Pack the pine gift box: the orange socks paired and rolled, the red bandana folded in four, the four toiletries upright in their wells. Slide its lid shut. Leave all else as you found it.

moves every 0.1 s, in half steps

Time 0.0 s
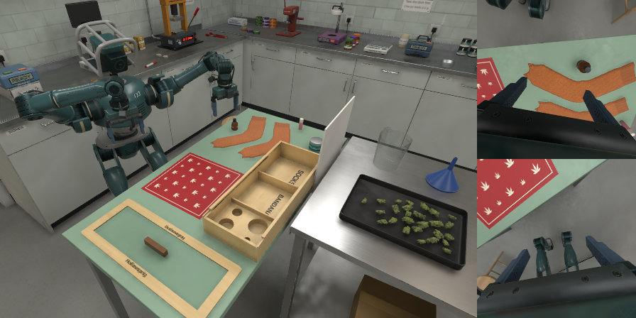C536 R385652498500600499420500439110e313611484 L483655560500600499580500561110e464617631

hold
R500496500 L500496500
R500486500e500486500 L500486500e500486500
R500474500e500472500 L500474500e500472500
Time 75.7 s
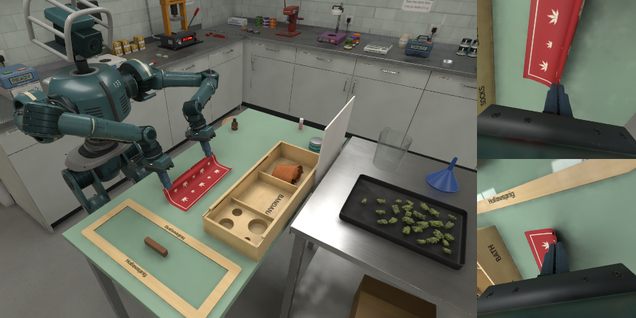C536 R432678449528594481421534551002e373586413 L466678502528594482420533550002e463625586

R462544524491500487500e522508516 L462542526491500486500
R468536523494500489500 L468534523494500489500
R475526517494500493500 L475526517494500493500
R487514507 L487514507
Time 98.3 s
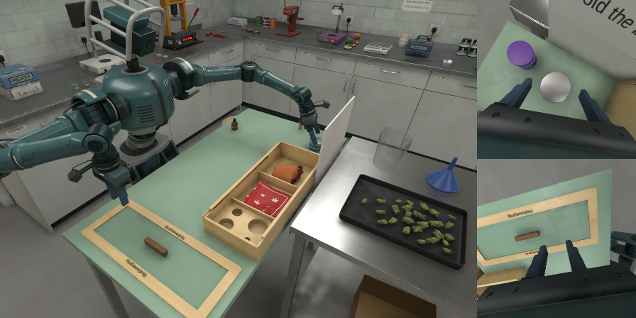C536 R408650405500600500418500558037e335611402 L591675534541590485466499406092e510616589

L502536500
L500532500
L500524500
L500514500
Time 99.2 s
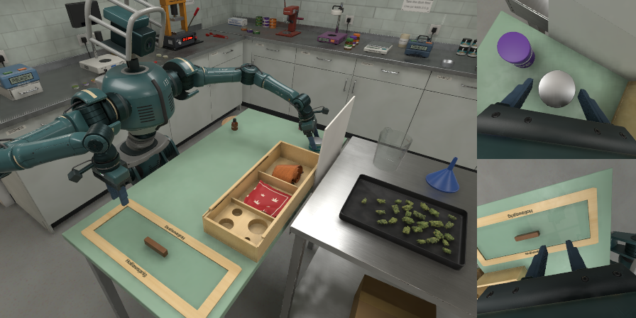C536 R408650405500600500418500558037e335611402 L591682534541590485466499406084e510618588

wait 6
L500500500500500500504
hold
hold
hold
hold
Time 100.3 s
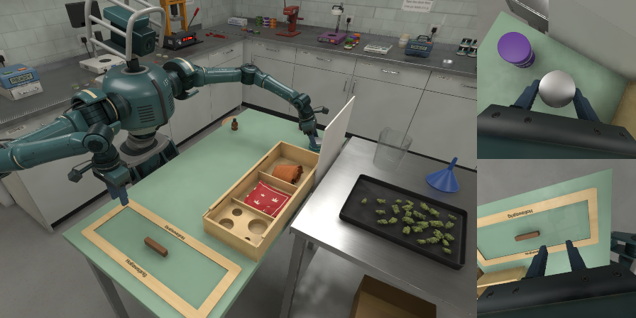C536 R408650405500600500418500558037e335611402 L591682534541590485466499406064e510618588

L500484500
L500464500
L500438498
L500422498
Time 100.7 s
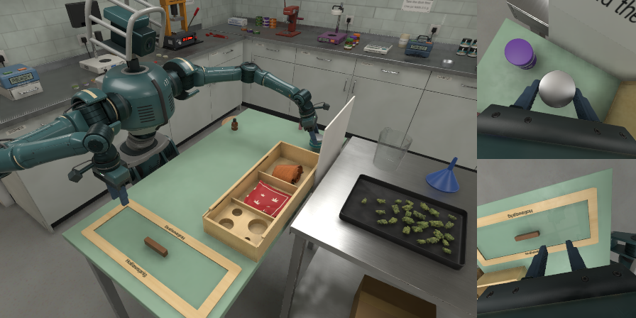C536 R408650405500600500418500558037e335611402 L591675534541590485466499406064e510616589

L500416500
L500420500
L500436500
L500456500
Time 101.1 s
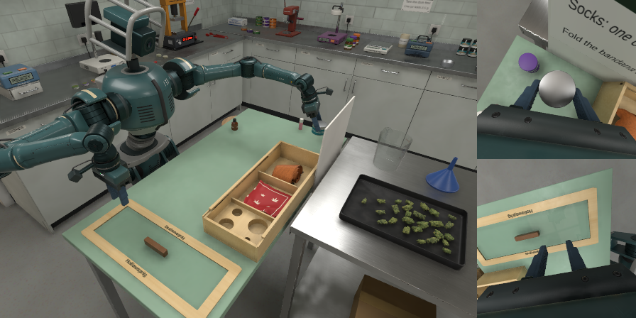C536 R408649405500600500418500558037e335611402 L591658534541590484466499406064e510610589

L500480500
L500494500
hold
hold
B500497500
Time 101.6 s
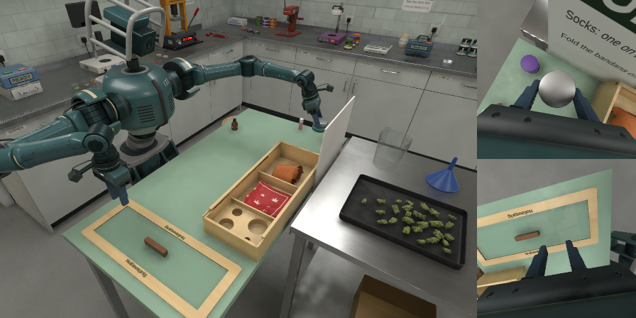C536 R408649405500600500418500558037e335611402 L591656534541590484466499406064e510610589

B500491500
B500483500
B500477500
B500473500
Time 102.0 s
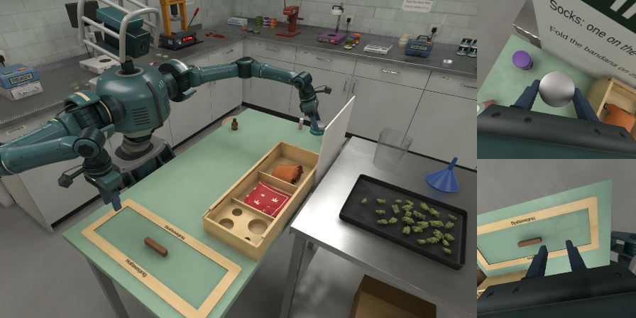C536 R404649399500600500418500558037e332611397 L586656527541590484466499406061e506610584

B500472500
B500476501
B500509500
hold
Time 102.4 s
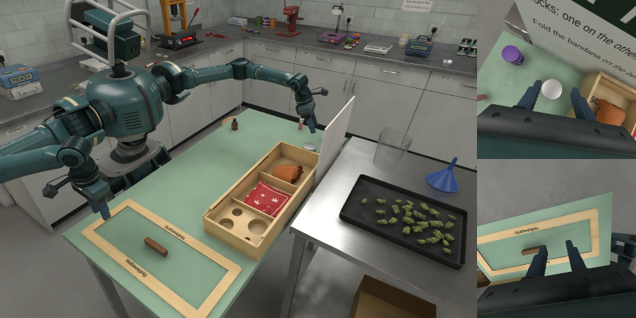C536 R400651394501600501418500558037e327611391 L583654522542590485466500406058e502610578

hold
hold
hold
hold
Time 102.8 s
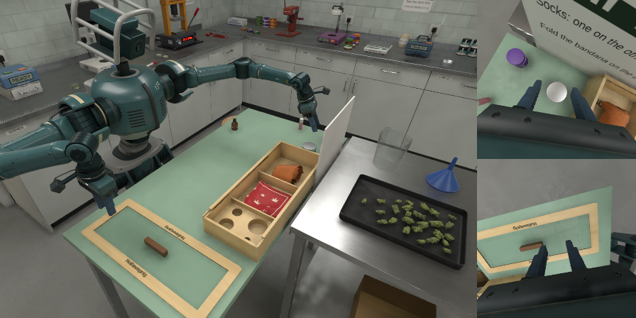C536 R402650396500600500418500558037e330611394 L584655524541590485466500406058e504610581

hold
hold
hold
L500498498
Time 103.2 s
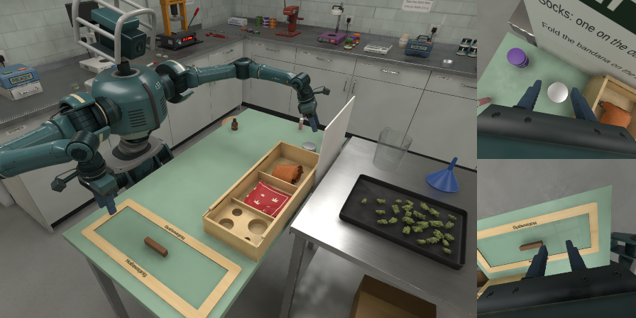C536 R402650396500600500418500558037e329611394 L585655525541590485466499406058e504610581

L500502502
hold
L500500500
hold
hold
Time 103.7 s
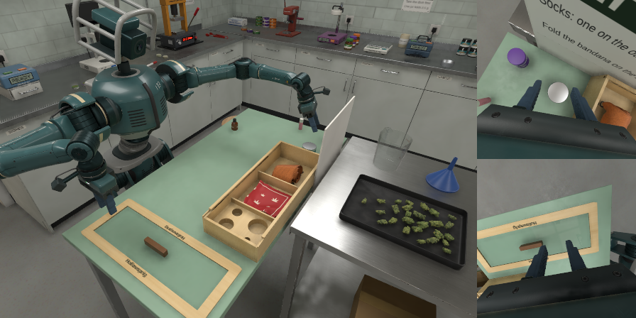C536 R402650397500600500418500558037e329611394 L585656525541590485466499406058e504610581

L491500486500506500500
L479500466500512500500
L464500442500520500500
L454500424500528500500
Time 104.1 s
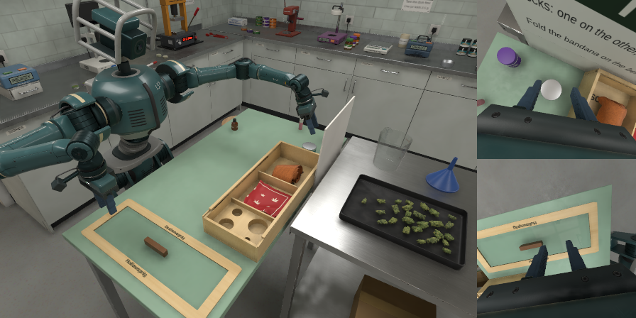C536 R402649397500600500418500558037e329611394 L581656518540590481458499409058e504610580

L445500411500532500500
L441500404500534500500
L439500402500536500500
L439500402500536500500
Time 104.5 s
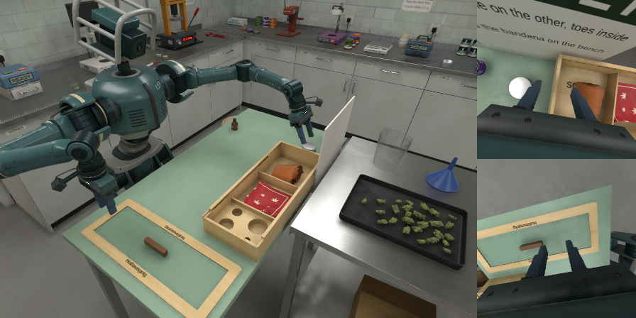C536 R402650397500600500418500558037e329611394 L569656498534590472437500423058e506610574

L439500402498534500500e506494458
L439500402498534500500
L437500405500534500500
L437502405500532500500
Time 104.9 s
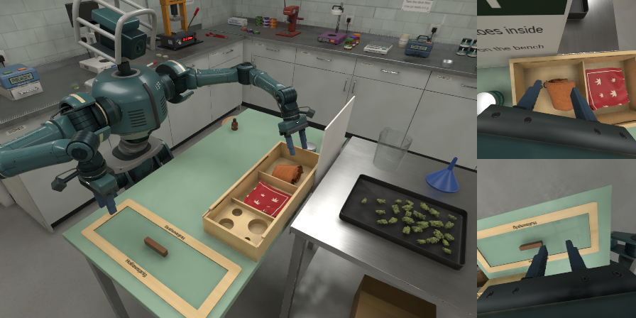C536 R402649397500600500418500558037e329611394 L555656476526590464419500442058e507609563

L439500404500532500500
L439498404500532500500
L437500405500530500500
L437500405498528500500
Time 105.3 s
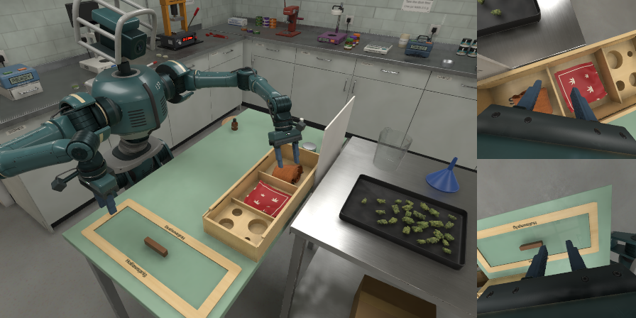C536 R402649397500600499418500558037e329611394 L543656455517590459407500463058e507610547

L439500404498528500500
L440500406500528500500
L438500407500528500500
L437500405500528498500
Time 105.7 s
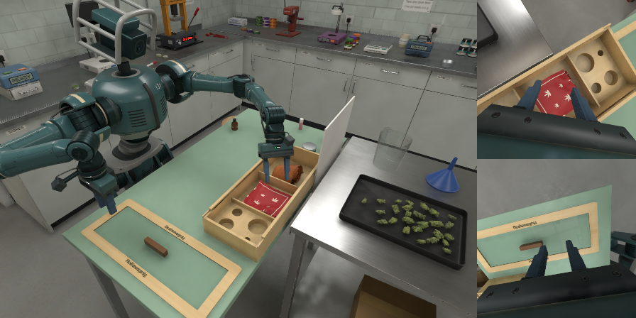C536 R402649397500600499418500558037e329611394 L529656434507590457401500483058e503611529

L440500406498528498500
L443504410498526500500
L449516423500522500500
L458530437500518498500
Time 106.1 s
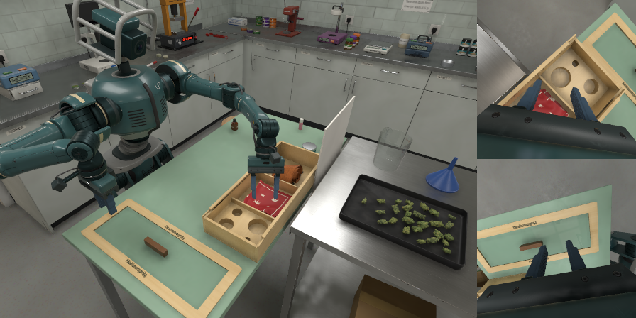C536 R402650397500600499418500558037e329611394 L517657414498590456400500503058e491613508

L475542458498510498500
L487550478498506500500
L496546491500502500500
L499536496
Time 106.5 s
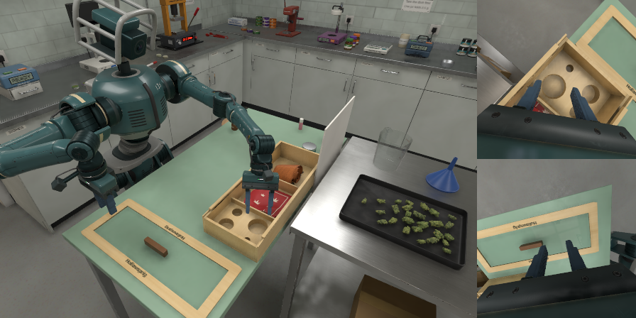C536 R402649397500600500418500558037e329611394 L514667408496590456400500509058e484618500

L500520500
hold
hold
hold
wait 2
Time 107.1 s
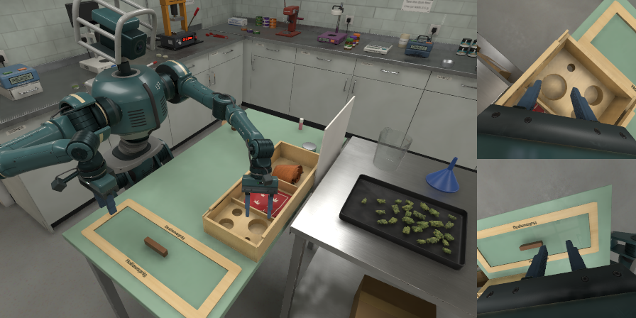C536 R402650397500600500418500558037e329611394 L514670408496590456400500508058e484619500

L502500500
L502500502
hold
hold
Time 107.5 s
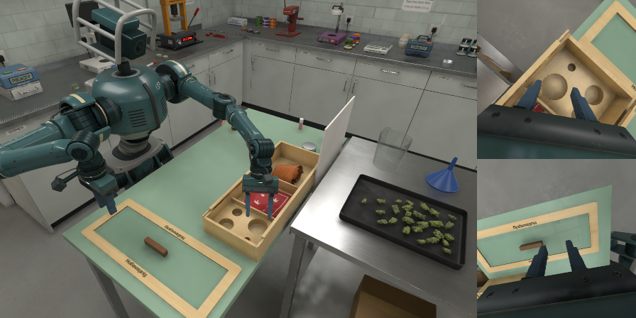C536 R402650397500600500418500558037e329611394 L514670408496590456400500508058e484619500

hold
L500482500500500500516
L502464502
L514454520500496500500
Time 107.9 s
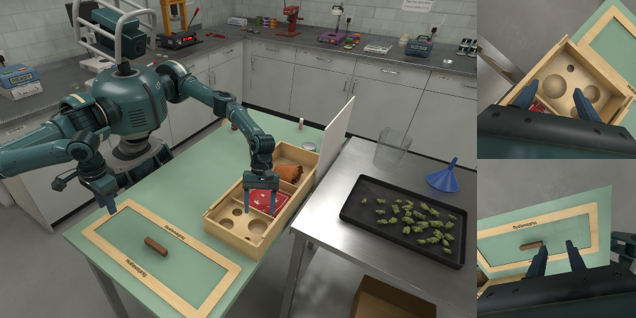C536 R402650397500600500418500558037e329611394 L514665409497590456400500508072e484617501

L528454545500490500500
L546470574500484500500
L558490594500480500500
L562500602500476502500
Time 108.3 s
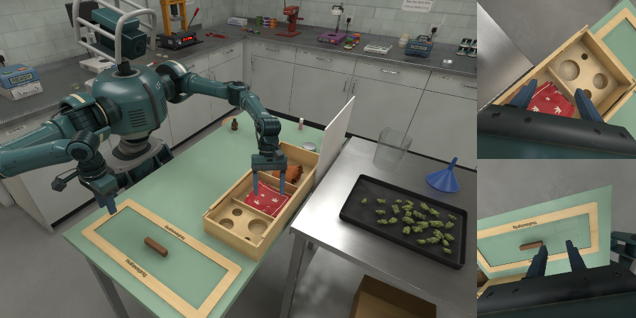C536 R402650397500600500418500558037e329611394 L525659426503589455400501495074e498614519

L562500604500476502500e548492604
L562500604500478502500e537488599
L562500604500478502500e528490594
L562500604502478502500e520496586
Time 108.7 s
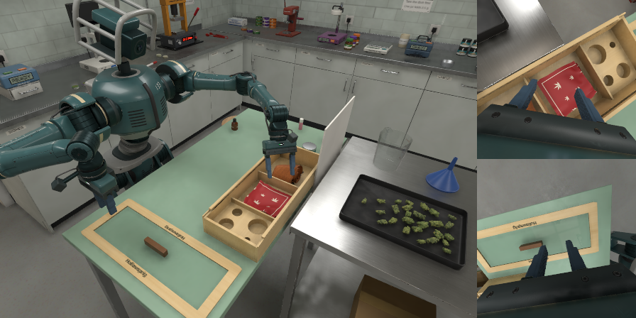C536 R402650397500600500418500558037e329611394 L538659449510589456403500477074e506612541

L564498601502478500500
L564500601500480500500
L562500604500480500500
L562500604502480500500
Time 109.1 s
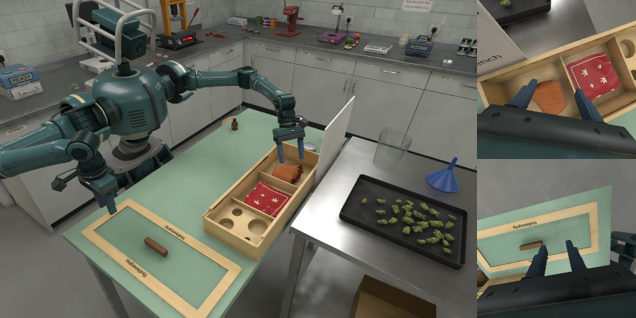C536 R402649397500600500418500558037e329611394 L551659472517589459407500462074e508612559

L562500602502480502500
L562500602500480502500
L564500603500482500500
L564500603500482500500
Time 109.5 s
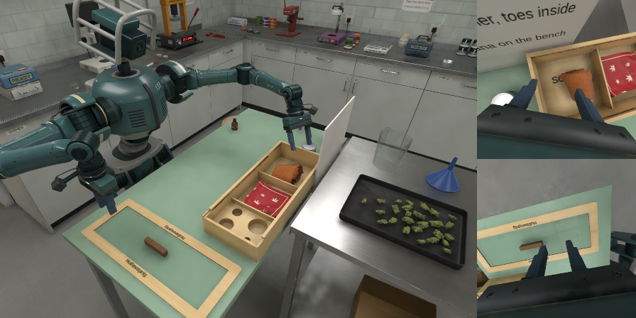C536 R402649397500600500418500558037e329611394 L564659495522590461414500449074e506613573

L562502602500482500500
L557514597500482500500
L553526587502484500500
L543540571502488500500e494508520
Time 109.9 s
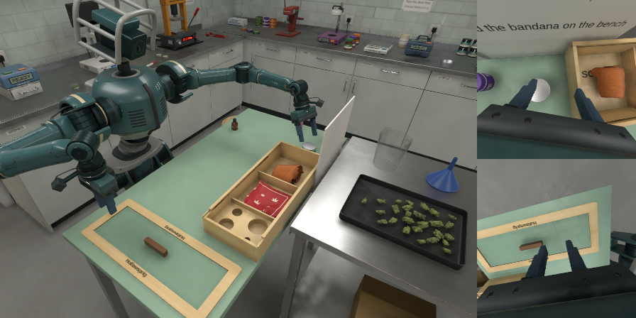C536 R402649397500600500418500558037e329611394 L576663515527590465421500439074e504615582

L534550554500490500500e495512513
L522546536e496512509
L513536522500496500500
L506518509
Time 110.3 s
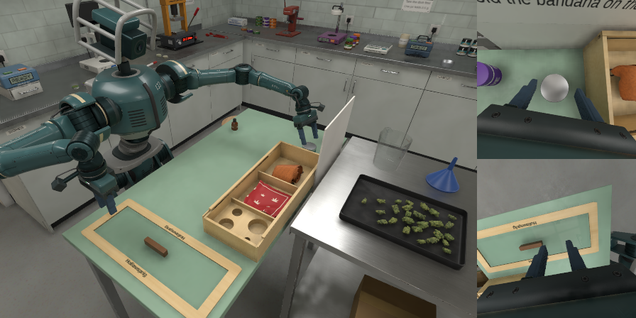C536 R402650397500600500418500558037e329611394 L580672522528590466424499436074e503617584

hold
hold
hold
L500510500502500500514
L498522500
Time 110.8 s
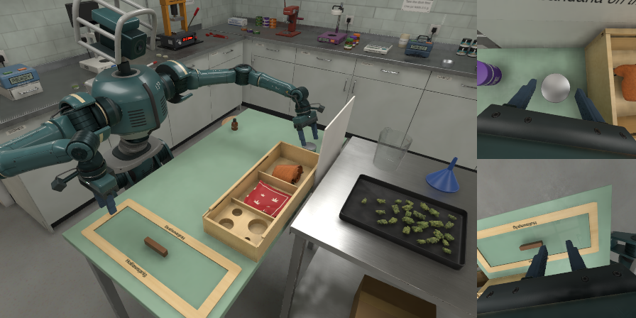C536 R402649397500600500418500558037e329611394 L580673522528590467424500436080e503618584

L498534500500498500500
L500536500
L500534500
L500524500
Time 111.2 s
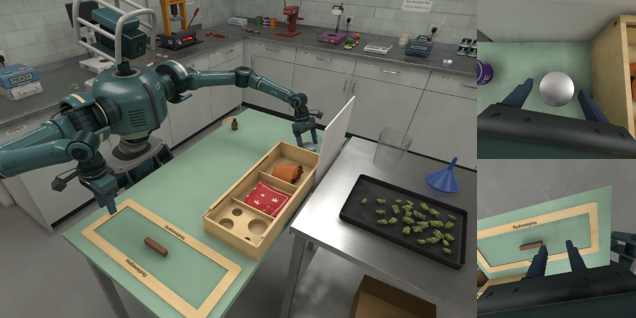C536 R402650397500600500418500558037e329611394 L580681522528590467424500435088e503620583

L500514500
hold
hold
hold
L498500500500500500466
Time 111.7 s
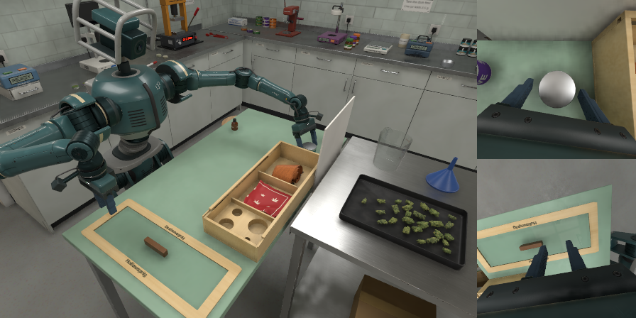C536 R402650397500600500418500558037e329611394 L580682522528590467424500435088e503621583

hold
hold
hold
hold
